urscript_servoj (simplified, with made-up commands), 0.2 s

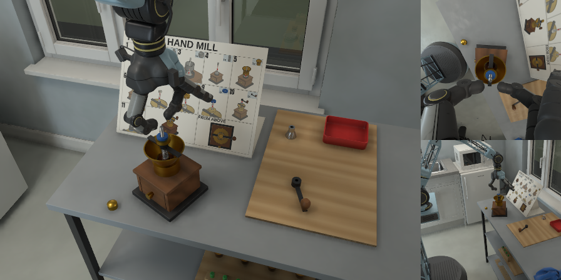R joints -10 25 -13 103 7 52 15, 696 1 232, 0 0 -100, 94 -35 0, 24, tips 0 -25 158, 30 122 160, 0 23 160, -30 123 158. Torso joints 520. Base. Camera 107 -351 769, 70 28 -66, 35 -94 -3
servoj([-0.1772, 0.4328, -0.2231, 1.8058, 0.1163, 0.9130, 0.2621])
rq_move(215)
set_thumb([0.000, -0.025, 0.158])
set_index([0.030, 0.122, 0.160])
set_middle([0.000, 0.023, 0.160])
set_ring([-0.030, 0.123, 0.158])
set_torso([0.520])
set_base([0.000, 0.000, 0.0000])

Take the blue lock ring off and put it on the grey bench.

servoj([-0.1733, 0.4608, -0.2166, 1.8246, 0.1247, 0.8658, 0.2570])
set_index([0.030, 0.126, 0.156])
set_ring([-0.030, 0.125, 0.157])
